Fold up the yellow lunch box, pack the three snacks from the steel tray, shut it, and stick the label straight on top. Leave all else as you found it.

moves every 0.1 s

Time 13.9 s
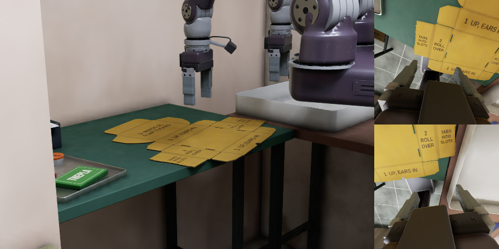C515 R572573646500600501545500589094e589451623 L507577588501600499545500590094e533463556

R501499499 L501499499
hold
R500498499e502501497 L500499499e501501498
Re504502495 Le502502497
Re505504493 Le503503496
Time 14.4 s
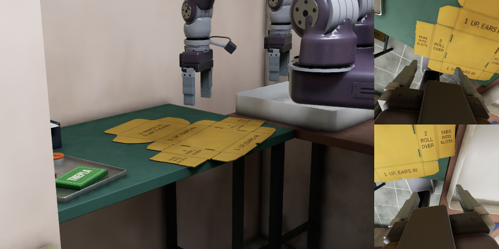C515 R572573646500600500545500589094e590452622 L507577588501600499545500590094e533464556

Re506505492 L501498498e504504495
Re508507490 Le505506493
Re509508488 Le506508493
Re510509488 Le506508493
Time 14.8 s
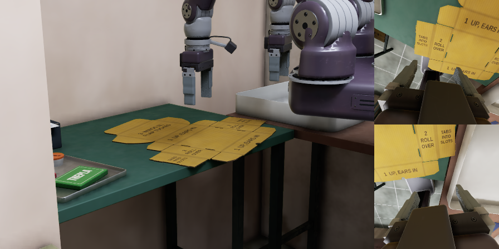C515 R572573646500600501545499589094e593455618 L507577588501600499545500590094e535466553

Re509509489 Le505508493
Re508509490 Le505508493
Re508509490 Le505508494
Re508509490 Le505508494
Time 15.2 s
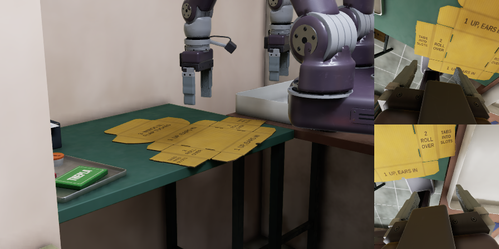C515 R572573646500600501545499589094e596458613 L507577588501600499545500590094e537469550

Re507509491 Le505508494
R501500498e507510491 Le505508494
Re507510491 Le505509494
R500500499e507511491 Le504509494
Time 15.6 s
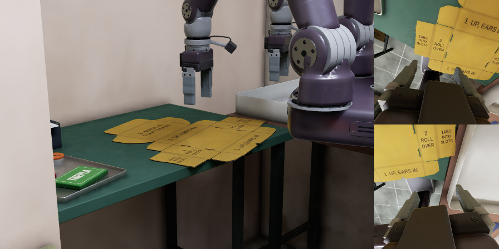C515 R572573646500600501545499589094e600463609 L507577588501600499545500590094e539473547

Re506511492 Le505509494
Re506511492 Le505509494
Re507512492 L500500499e504509495
Re507512492 Le504509495
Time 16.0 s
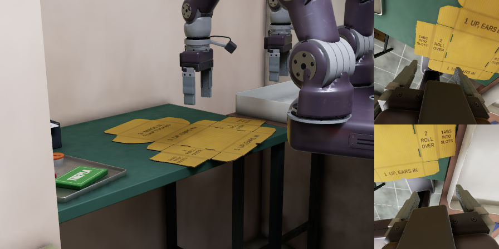C515 R572573646500600501545499589094e602468605 L507577588501600499545500590094e541477545

R501500499e506511493 Le504509495
Re503506497 L501500499e503506497
Le501502499
R500500499
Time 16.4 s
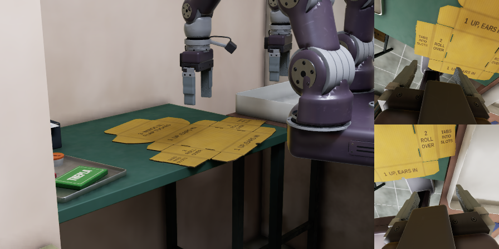C515 R572573646500600501546499589094e604470603 L507577588501600500545500590094e542480543

hold
hold
hold
B501501498
B504503488
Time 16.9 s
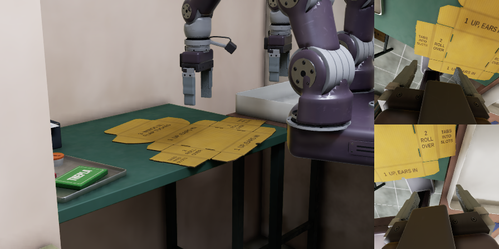C515 R572573646500600501546499589094e604470603 L507577588501600499545500589094e542480544

L500499499 B511507471
B517510454
B522513442
B525514436
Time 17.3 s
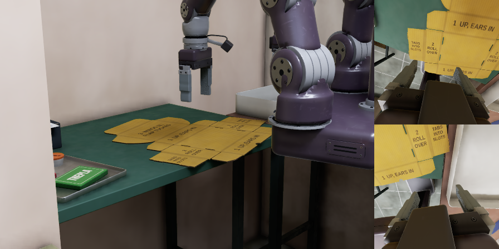C515 R577573649500600501556499583094e603470602 L506577598501600499555500583094e535480550

B525515435
B523514439
B519511448
B513508463
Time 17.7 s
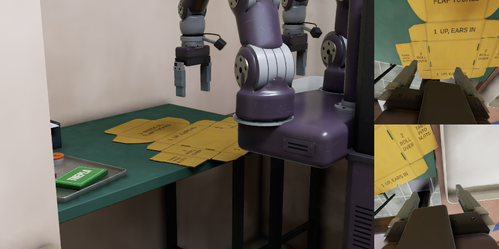C515 R584573651500600501570499571094e602470601 L505578615501600499569500572094e525480562

B506504482
hold
hold
hold
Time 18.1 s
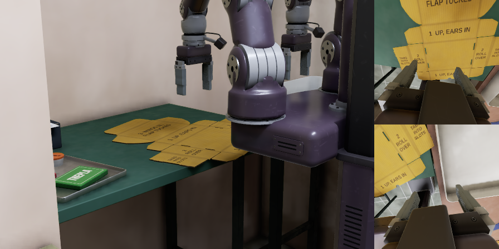C515 R586573651500600501572499569094e602470600 L506577617500600499572500570094e524479564

hold
R478506506500498501496 L490506495501497499496
R458512513500495502492e480505530 L481512489501494499491
R449516516500494502500e474508535 L477516487501493499500
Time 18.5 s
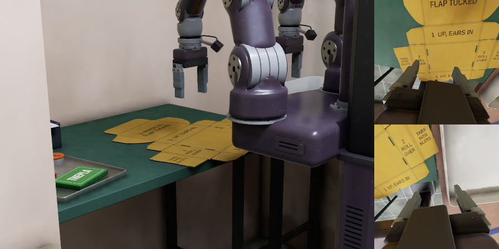C515 R577576655499600500570500571086e598471607 L502580615502600500568499573085e522480564

R449516516500494502496e471512532 L477516488501493499496
R449516516500494503500e470516528 L478515487502493500500
R449515516500494503497e469518526 L478514486502493500495
R449515516500493503500e470520525 L478514487501493500500
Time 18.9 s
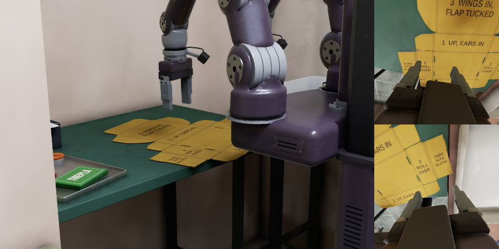C515 R555583662497600499564502577079e585478620 L492587610503600502560496580076e516482564

R449516516500493503496e468521523 L478515487501493499494
R449516516500494503500e468523521 L479516488501493499500
R449516516500494504495e469525519 L481517489501494500500
R450517516501494504500e469528519 L484520490501495500500
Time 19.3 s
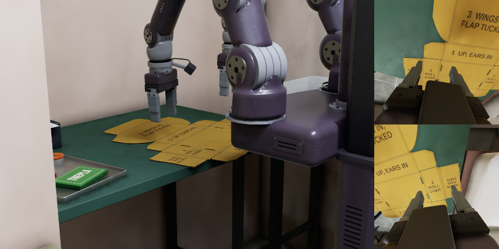C515 R536589669495600498557504582070e572488630 L484593606504600504553495585070e509486565

R454521514501494503500 L488524492501496500500
R466533510500496502500 L493527495
R480540507500498502500 L498526498
R492528503 L501516499
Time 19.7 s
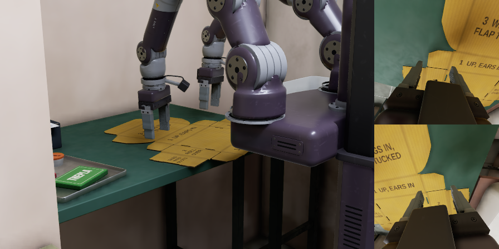C515 R519604675493600497551506586070e560502637 L479606603504600505549494587070e503492568

R498510500
hold
hold
hold
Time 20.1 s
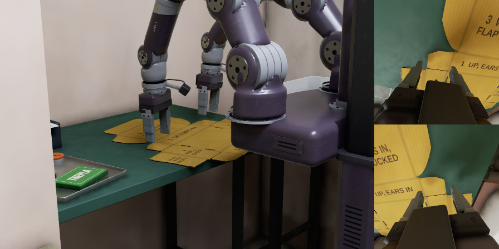C515 R518606675492600497550506586070e560503637 L479607603504600505549494587070e503493568

L500500500
R501499500
hold
hold
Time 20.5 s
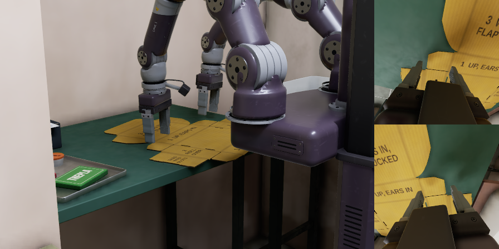C515 R518606675492600498550506586070e560503638 L479607603504600505549494587070e503493569

hold
R501499499 L501499499
R501498499 L501498499
hold
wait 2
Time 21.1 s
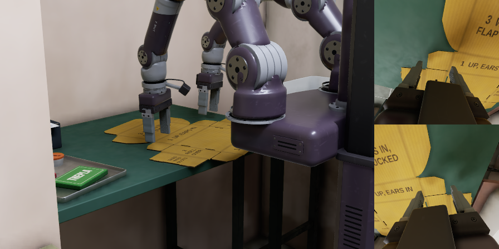C515 R519606675492600498550506586070e560503637 L479607603504600505549494587070e503493568

R500506497 L501506500
R500512496 L502512502
R499515495 L502514503
R499514496 L502513502
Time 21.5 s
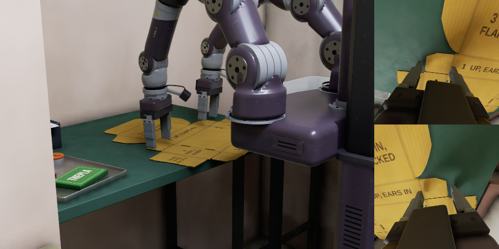C515 R518611673492600497550506586070e559505638 L480612604504600505549494587070e502496571

R500512497 L501510501
R501507498 L501507500
R501503499 L501503499
hold
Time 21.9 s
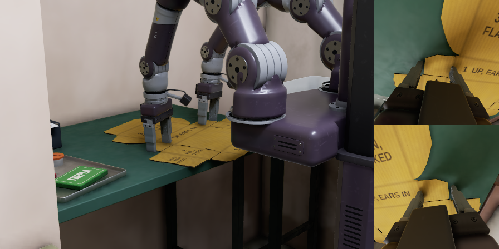C515 R518614673492600498550506586070e558507638 L480614605503600505549494587069e501498572

hold
R500501497 L502501501
R499500495 L503500503
R498500494499500500500 L504500504
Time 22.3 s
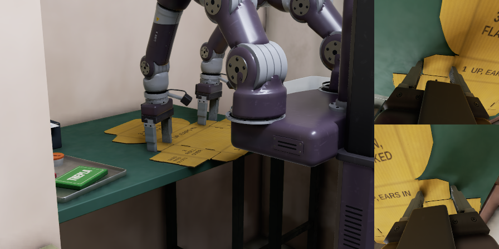C515 R518614672492600498550505586070e557507638 L480614605503600504549494587070e502498573

R498500495 L503500504
hold
R499500498499501500500 L500500502
R497500497499504500500 L492500506501504499500
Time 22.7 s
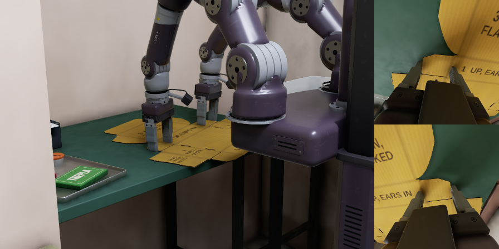C515 R517614672493600498551505586071e557507638 L480614606504600504549495587070e502498573

R496500497499507501500 L482500511501507499500
R495500497499509501500 L477500514502509499500
R495500496499510500500 L477501514502510500500
R494500495499510500500 L476502514502510500500
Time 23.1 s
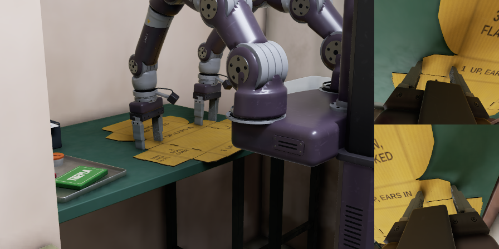C515 R516614671493600499562505578071e556507637 L471614611504600503560495580070e498502575

R494500495499509501500 L476501515503510501500
R494500495499509501500 L476500517505510503500
R495500494499509501500 L479500515505510503500
R496500495499506501500 L488501509504506502500
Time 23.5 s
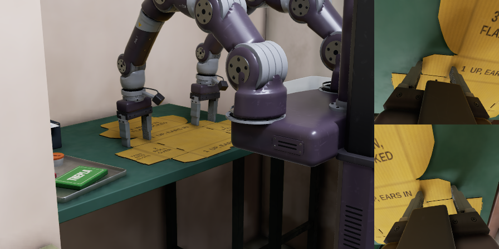C515 R514614671492600501571505570071e555507636 L462614616503600505570494571070e494507576

hold
hold
hold
hold
R499500497498500500500 L501501502501500499500
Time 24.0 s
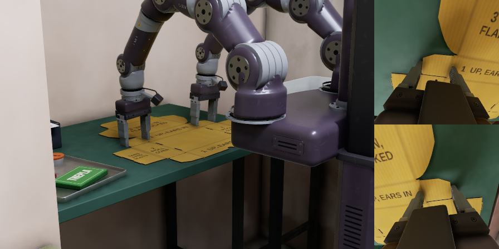C515 R514614670493600500572505569071e555507636 L462614616502600506570495571070e493507576

R499501497498499499500 L502501503500500499500
R499500497501499497500 L502500503498500502500
R498499497504500495500 L502499503496500504500
R498497497504500495500 L503498503496500505500
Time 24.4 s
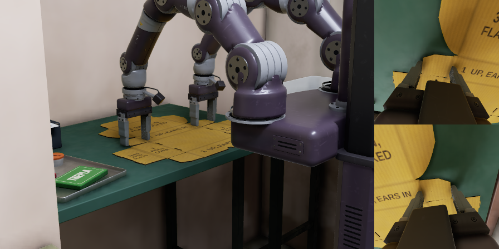C515 R514614670499600504572498570071e553508635 L462614617497600500570502572070e495507578

R498496496503500496500 L503497503497500504500
R498494496501500499500 L503494503
R497491496498500502500 L504491504503501498500
R497487495494500506500 L504487504507501495500
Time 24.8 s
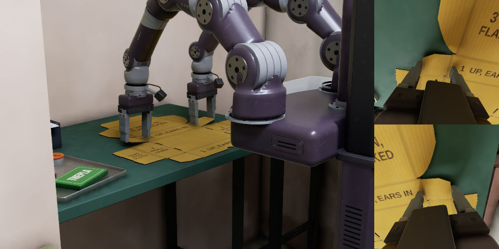C515 R514611670500600505571496570071e553507633 L462611617496600499570503571071e496506578

R496485494492500509500 L505485505509500492500
R495485493494500507500 L506485506
R494487492 L507487506
R493488491 L508488507
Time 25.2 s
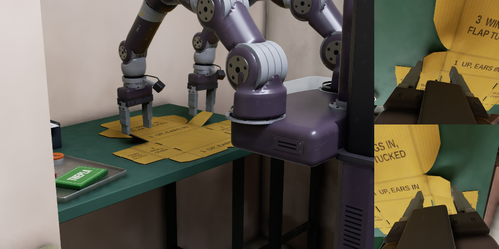C515 R512605668494600500571504570071e556502633 L463605619501600505570496571071e496502575

R493490491 L509490507
R495495493 L507494505
R498500496 L504500502
R502506501 L499506498
